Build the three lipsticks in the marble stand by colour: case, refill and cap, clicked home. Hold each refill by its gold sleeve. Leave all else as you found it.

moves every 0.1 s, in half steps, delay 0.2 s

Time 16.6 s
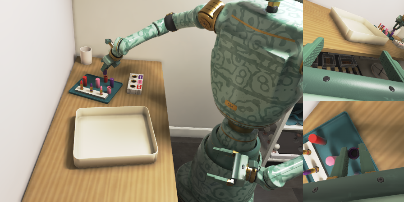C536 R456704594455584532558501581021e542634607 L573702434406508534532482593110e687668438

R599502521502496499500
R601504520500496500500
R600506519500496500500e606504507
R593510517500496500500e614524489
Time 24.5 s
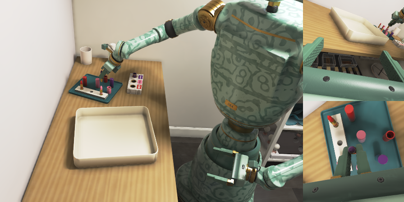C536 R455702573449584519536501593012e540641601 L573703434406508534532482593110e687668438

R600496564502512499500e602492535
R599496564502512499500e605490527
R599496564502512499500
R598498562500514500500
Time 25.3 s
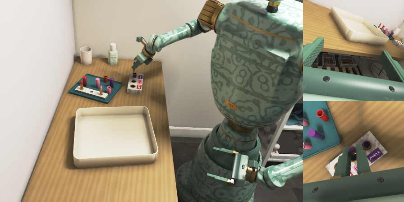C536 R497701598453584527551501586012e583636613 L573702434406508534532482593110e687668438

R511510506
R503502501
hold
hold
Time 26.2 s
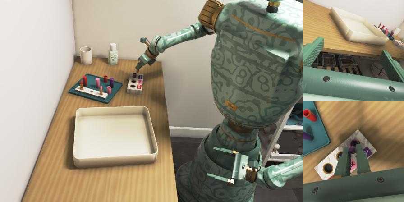C536 R498704602454584528553500585012e589637611 L573702434406508534532482593110e687668438

R496522501
R500524500
R502524499
R502522499499500498500
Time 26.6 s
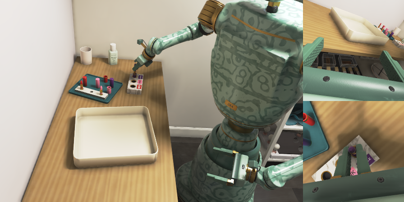C536 R495708604454584528553500585012e586639611 L573703434406508534532482593110e687668438

R502522499
R502526499499500496500
R502534499496500495500
R502534499
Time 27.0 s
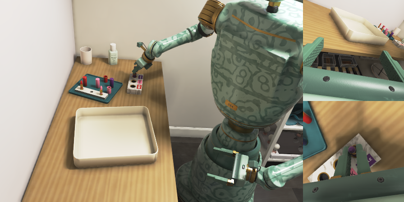C536 R495711604453584529553500585012e585640610 L573702434406507534532482593110e687668438

hold
hold
hold
R502516499496500495500
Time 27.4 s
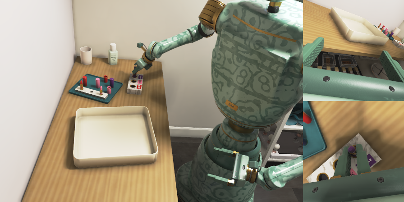C536 R495712604453583529553500585012e585641610 L574703434406507534532482593110e687668438

R503504501497500497517e506502498
R500500500e504502499
R500500500499500498500e500500500
Re494496502
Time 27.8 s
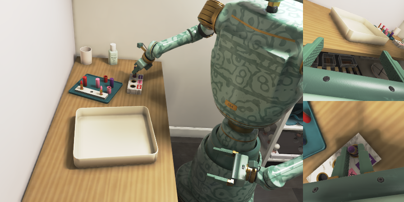C536 R495713604454584528553500585029e586641609 L573703434406508534532482593110e687668438

hold
hold
hold
R500474500
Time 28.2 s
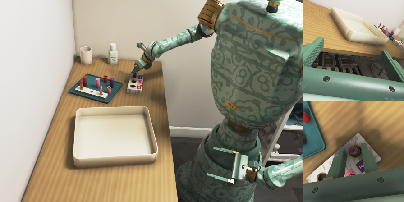C536 R495713604454584528553500585029e585641609 L573702434406508534532482593110e687668438

R499446498
R494422496e504472516
R482416488e495494504
R453452467500496500500e462518496
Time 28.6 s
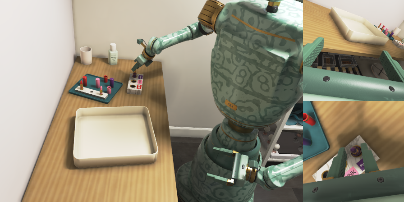C536 R495705604454584528553500585029e586638611 L573702434406508534532482593110e687668438

R424498448500492500503e423532490
R409524439499490498500e402532485
R411532438499490498500e399526480
R417536442500490500500e408522474
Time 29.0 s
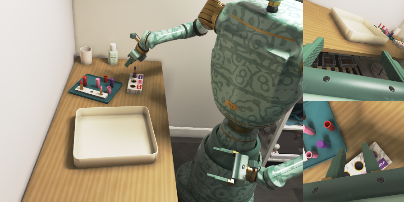C536 R483698596453584526549500587032e578640611 L573702434406508534532482593110e687668438

R425538446500490500500e419520470
R448536460
R470532478498496501500
R490520491
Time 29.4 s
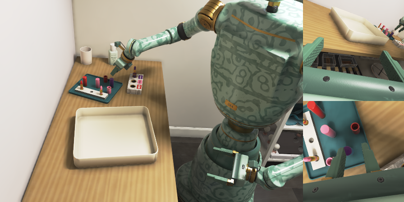C536 R466706585452585524543499590032e557645606 L573702434406508534532482593110e687668438

hold
hold
R500500500
R500504500
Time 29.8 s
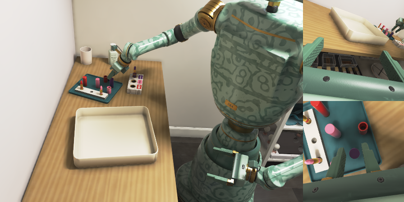C536 R464709583452585522542500591032e553647603 L573702434406508534532482593110e687668438

R499520498
R501538497
R499544498
R500538500
R503522501
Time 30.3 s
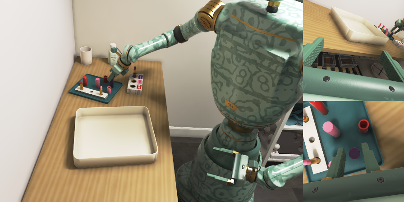C536 R464713583452585522542500591032e553648602 L573702434406508534532482593110e687668438

hold
hold
hold
R500500500500500500484
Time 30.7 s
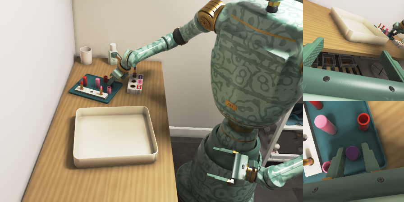C536 R464719583452585522542500591032e553650600 L573702434406508534532482593110e687668438

hold
hold
hold
R500494500
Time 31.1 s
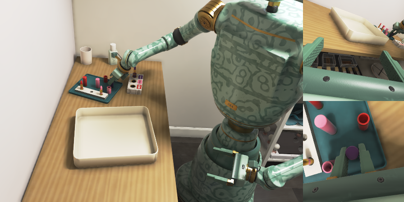C536 R464719583452585522542500591021e553650600 L573703434406508534532482593110e687668438

R500474500500500500494
R503450503e506484515
R519426510e519474527
R536412520500502500500e536466537
R559418530500506500500e556468538
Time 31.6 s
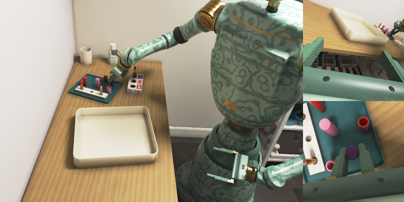C536 R464713583452585522542500591021e553648602 L573703434406508534532482593110e687668438

R578434540502510499500e577474532
R590452548502510499500e591478524
R595464550500510500500e602476518
R595476550500510500500e602476509
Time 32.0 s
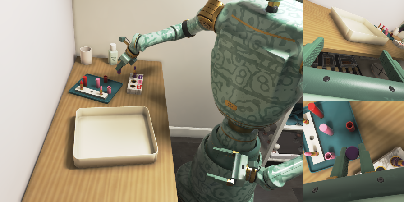C536 R476697588452585524545500589021e565642609 L573703434406508534532482593110e687668438

R589482546501510497500e598490493
R565498534e582512478
R541512522500504500500e553516477
R519512510
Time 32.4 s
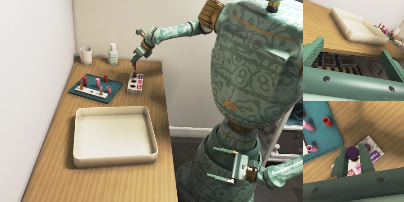C536 R495691598454585527551500586021e587638611 L573702434406508534532482593110e687668438

hold
hold
R501500502
hold
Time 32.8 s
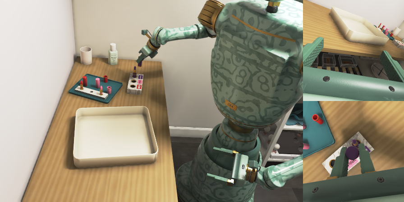C536 R501692601455585528553500585021e594640608 L573702434406508534532482593110e687668438

R498500501
R484502508
R469504519
R469510519
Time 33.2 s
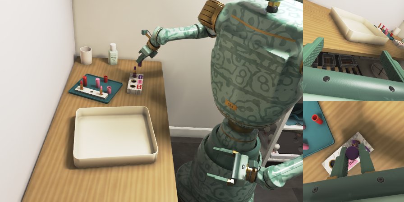C536 R500693601455585528553500585021e594639608 L573702434406508534532482593110e687668438

R477516513
R490520506
R496524501
R500530500
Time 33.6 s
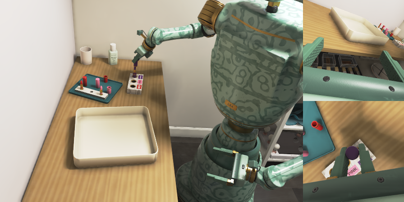C536 R494695605455585527553501585021e589640609 L573703434406508534532482593110e687668438

R500536500
R502538499e499520486
R502538499e500522485
R502532499499500498500
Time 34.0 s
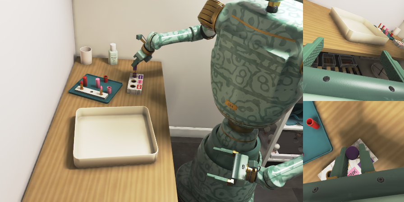C536 R494702605455585528553500585021e588642608 L573702434406508534532482593110e687668438

R502526499
R499522498499500498500
R502530499
hold
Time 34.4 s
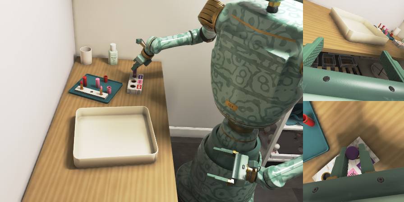C536 R494707605455584528553500585021e588646606 L573702434406507534532482593110e687668438

R502532499
hold
hold
R500516500
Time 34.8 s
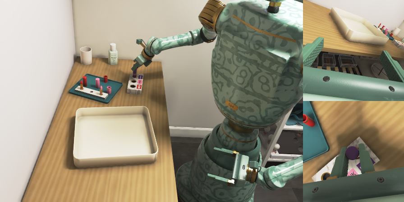C536 R494707605454584529553499585021e588646606 L573703434406507534532482593110e687668438

R500504500497500497511
R500502500
hold
hold
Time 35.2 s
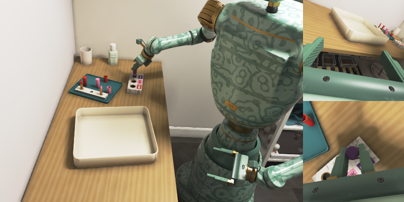C536 R494708605455585528553500585032e588646606 L573703434406508534532482593110e687669438

hold
hold
R500476500
R499450498
R491430488500498500500e493480514
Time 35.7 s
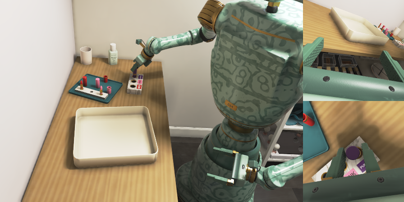C536 R494708605455585528553500585032e588645606 L573702434406508534532482593110e687668438

R478428477500496500500
R456464453500492500500
R439510432500488500500
R430536422500486500500e420534482
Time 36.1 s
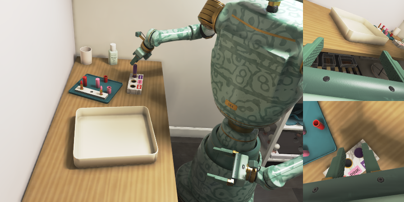C536 R492695602455585527551500586032e586641609 L573702434406508534532482593110e687668438

R430542422500484500500e421536473
R433542423500484500500
R433544423500486500500
R436546426498486501500
